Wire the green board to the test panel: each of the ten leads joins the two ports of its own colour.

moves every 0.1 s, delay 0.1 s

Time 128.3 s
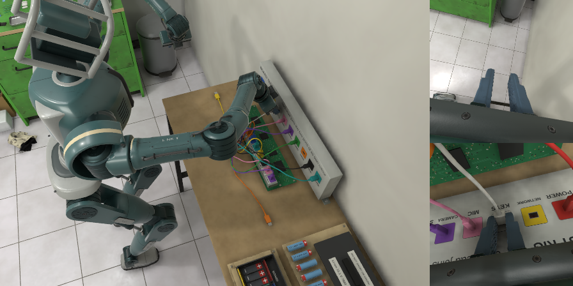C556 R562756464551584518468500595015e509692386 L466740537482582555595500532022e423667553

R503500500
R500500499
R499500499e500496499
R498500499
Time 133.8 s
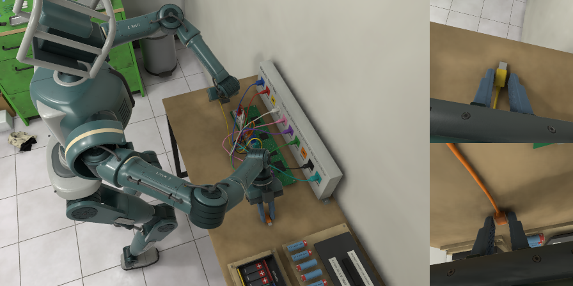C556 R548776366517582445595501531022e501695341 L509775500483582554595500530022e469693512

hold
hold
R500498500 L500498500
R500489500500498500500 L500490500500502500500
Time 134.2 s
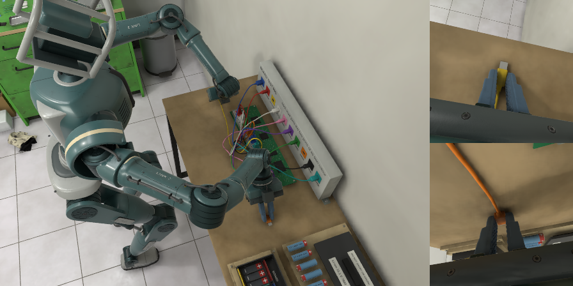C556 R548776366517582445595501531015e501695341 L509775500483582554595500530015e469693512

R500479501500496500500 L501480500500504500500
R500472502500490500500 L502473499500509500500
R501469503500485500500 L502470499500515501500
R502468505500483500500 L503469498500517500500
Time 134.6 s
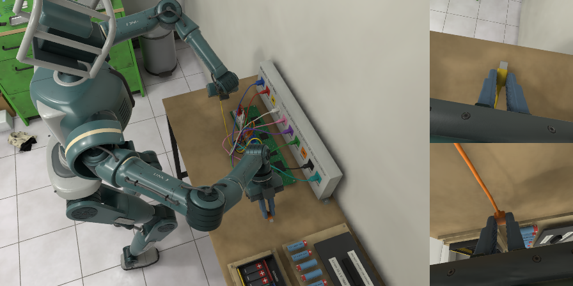C556 R548768366522582447592501539015e498692338 L510768499487582555597500523015e468687514

R503469507500483500500 L505470496500517500500
R503470510500483500500 L508471494501517500500e494477500
R504471513500483500500 L510472492501517500500e494478498
R506474516500482500500 L513474490500517500500
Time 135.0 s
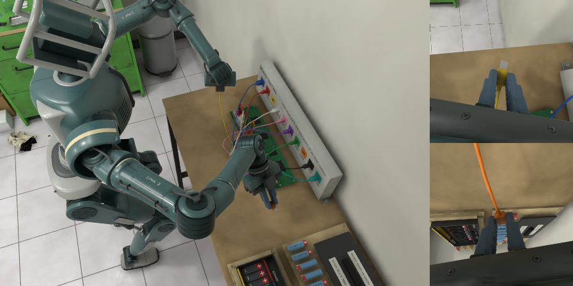C556 R549754369535582455579500562015e494686332 L512754498502582557600500496015e465677516

R507477519500482500500 L515476489500517500500
R509480524500483500500 L518480487500517500500
R509484526500483500500 L521484485500517500500
R510489528500483500500 L523488484500517500500
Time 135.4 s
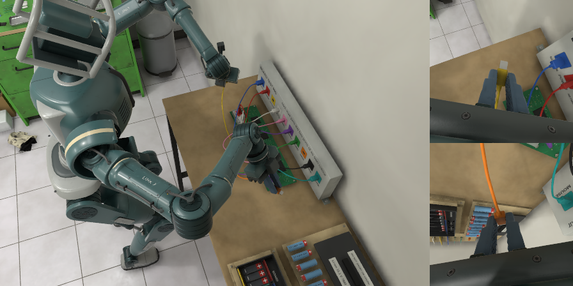C556 R552744378546582466559500581015e493683331 L519743492517582554595500470015e463670515

R510493530500483500500e506492511 L523492482500517500500
R511497531500482500500 L524495481500517500500
R511499531501482500500 L525499481499518500500
R511501530501483500500 L525500481499518500500
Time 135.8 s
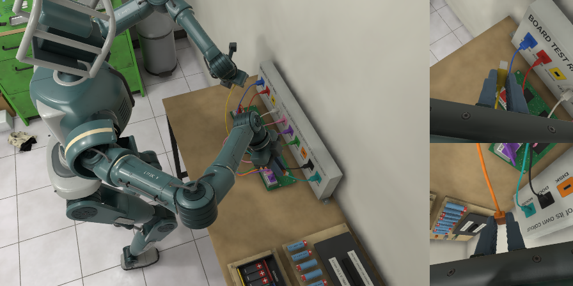C556 R557740391553582479535501594015e495680336 L529739485530582548584500446015e465670511

R510502530500483500500 L524502481500517500500
R510504530500482500500 L524505482500517499500
R511507529500482500500 L524508483500517499500
R510514525500483500500 L520514486500517500500
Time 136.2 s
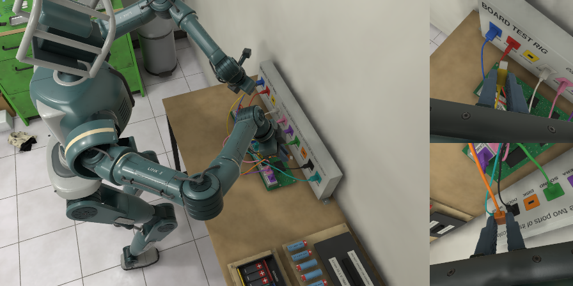C556 R562741404556582495509500600015e498681341 L540740476542582538567500426015e467673507

R508521519501483500500 L516521490500518500500
R508526511501482500500 L511526496499518499500
R508528505500483500500 L509527501499516500500
R511522504500488500500 L511521504500512500500
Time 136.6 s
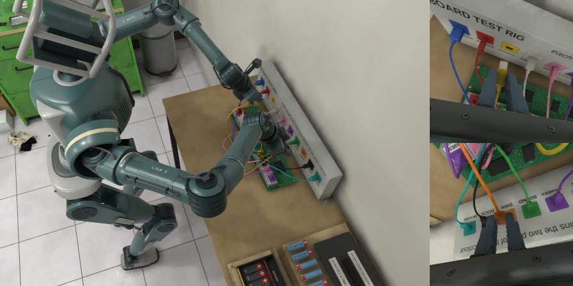C556 R565748413556583509485500599015e501685343 L547747472550582527547500412015e469679508

R514513504500492500500 L513513505500508500500
R509505503 L509505503
L503501501
R500499500
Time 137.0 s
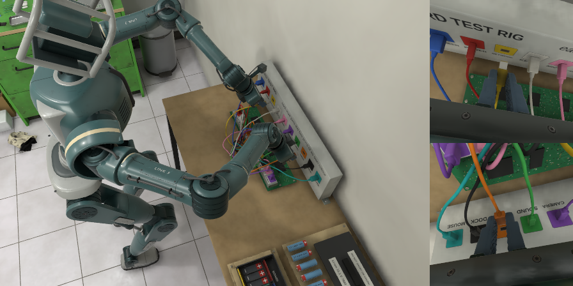C556 R571757415553583518468500595015e502689345 L552756473554582518532500405015e469684510

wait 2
R500500500
hold
R499501501
L500500500500501500500
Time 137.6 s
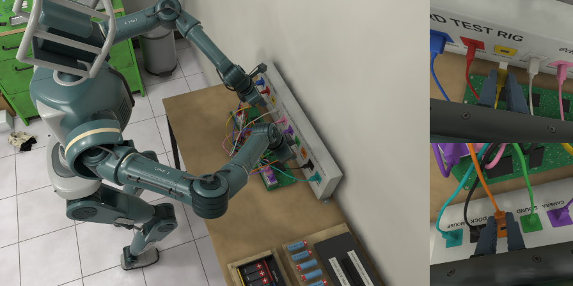C556 R571757415554583518469500595015e502689345 L552755473554582518532500405015e469685510

hold
hold
R506500500501499499500e500498501 L503500502
R512500500501499498500 L506499504500500499500
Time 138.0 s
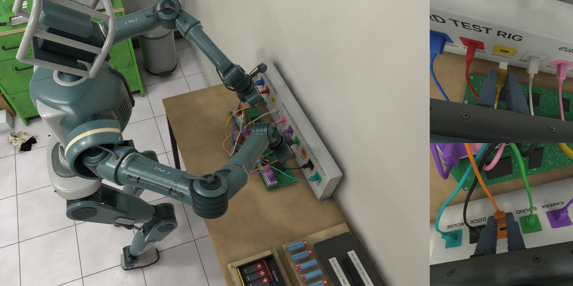C556 R570757415554583518469500595015e502689345 L552756473554582518531500405015e469684510

R511499501 L507500504
R507500502 L506500503
R506500502 L506500502
R507500502 L507500502
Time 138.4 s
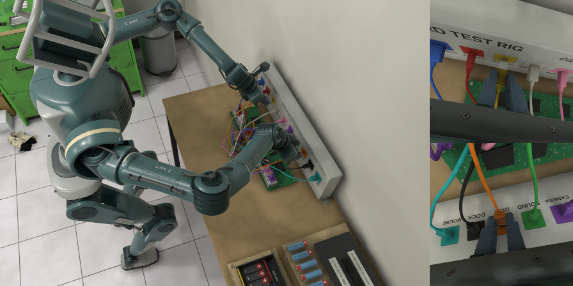C556 R575757415555581519468500595015e503689347 L555755475555582518531500405015e469686509

R508500503 L507500502
R510500504 L508500503
R513500504 L510500504
R514500505 L512500504
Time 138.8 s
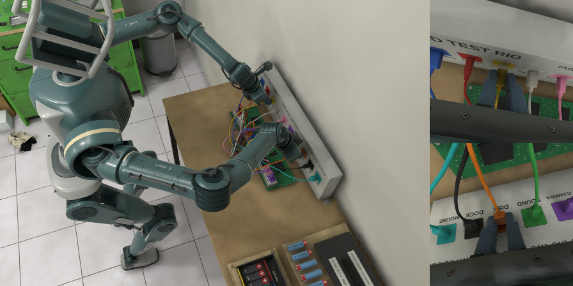C556 R577757416554582519468500595015e504689349 L557755476554582518532500405015e470687508

R512500504 L513500504
R511500503 L515500505
R507500502
R503500501
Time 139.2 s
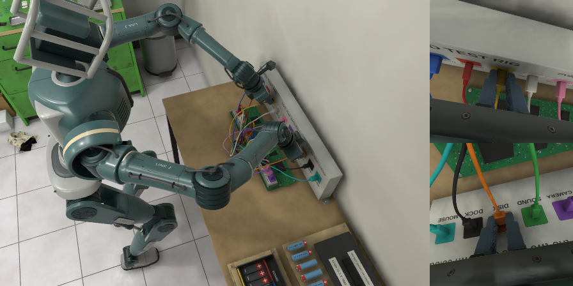C556 R578757416553583518468500595015e504689351 L559755476553583518532500405014e471689506

R500500500 L507500503
R498500500 L503500502
L500500501
L499500500
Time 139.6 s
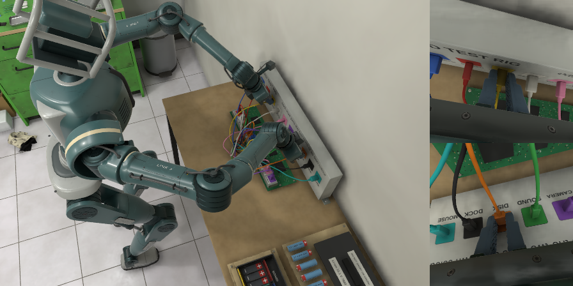C556 R578757416555581519468500595015e504689349 L559755476553583518532500405014e470688507

L498500500
hold
hold
R499500499500500500510 L498500499500501501510
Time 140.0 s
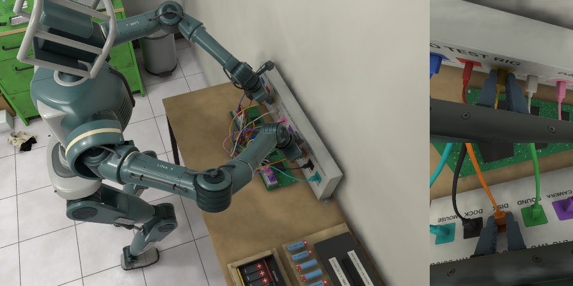C556 R578757416555581519468500595015e504689349 L559755476555582518532499405014e470687508

R498500499500500500509
L498500500501500500500
hold
R500499500 L500499500500500500500
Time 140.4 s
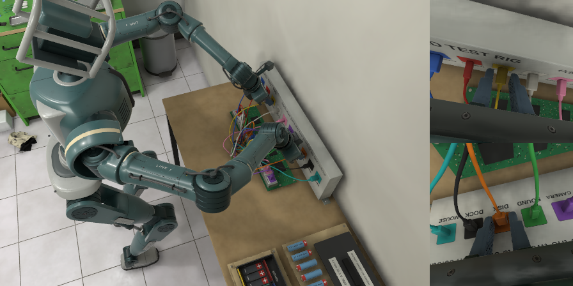C556 R577757416555581519468500595024e504689348 L558755476555582518531500405024e470687508

R496491498 L496491499
R492483495 L490483498
R486476490 L483475499
R482472485500500500540 L477472501500500500540e489473514
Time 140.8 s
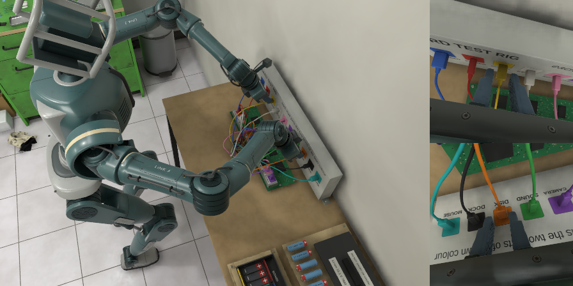C556 R575751414555581519468500595024e502688346 L555750476555582518531500405024e469684509

R479471480500500500540 L471471503500500500540
R476471475500500500540 L465471505500500501540
R475473471500500500540 L462473507500500501540
R475476468500500500540e472497466 L461476509500500500540
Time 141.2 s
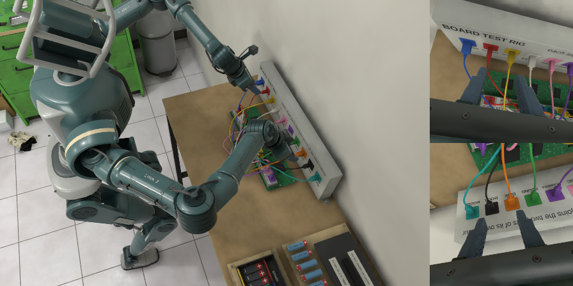C556 R565738405555581519468500595050e495683334 L541737477555582518531500405048e462672518

R475479466500500501540 L460479510500500500540
R475481466500500501540 L459480510500499501540
R476483466500500501537 L459482511500499501539
R477485467 L462485511
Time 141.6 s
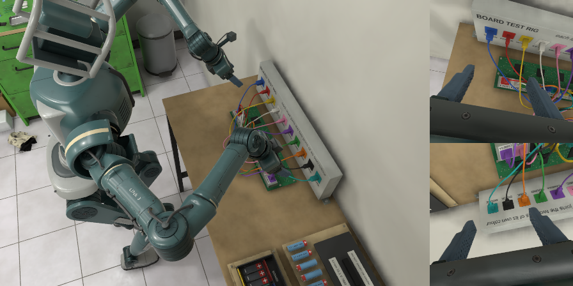C556 R553729390555581519468499595086e481685319 L523728482555582518531500405084e451663528

R481489472499500500500 L468489510
R485492478 L474492508e481491511
R492496488 L486495504
R498499496 L496499501
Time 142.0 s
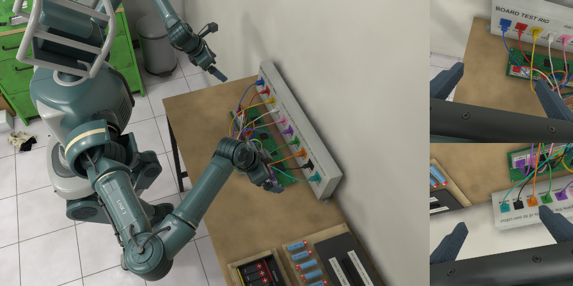C556 R545724379555581519468500595110e470691311 L510723486555582518531500405110e441658536

hold
hold
hold
hold
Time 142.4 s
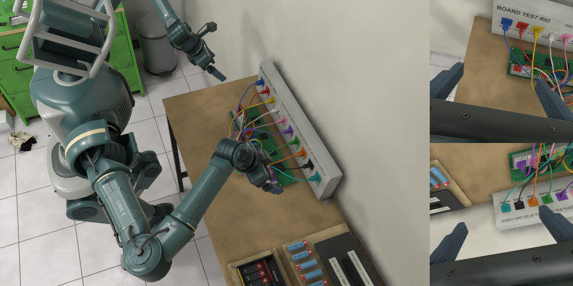C556 R545724379555581519468500595110e469691310 L510723486554582518531500405110e440658536

L500500500
hold
hold
hold
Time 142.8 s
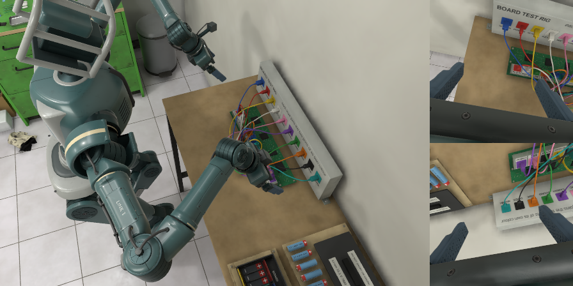C556 R545724379555581519468500595110e469691310 L510723486554582518531500405110e440658536

hold
hold
hold
hold
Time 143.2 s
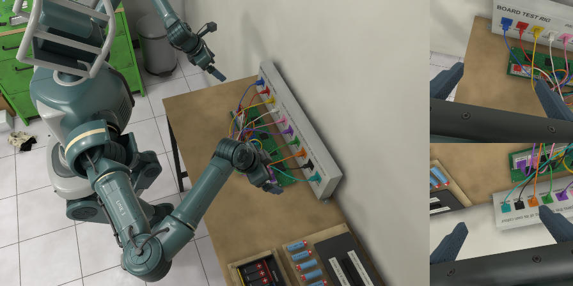C556 R545724379555581519468500595110e469691310 L510723486554582518531500405110e440658536

done
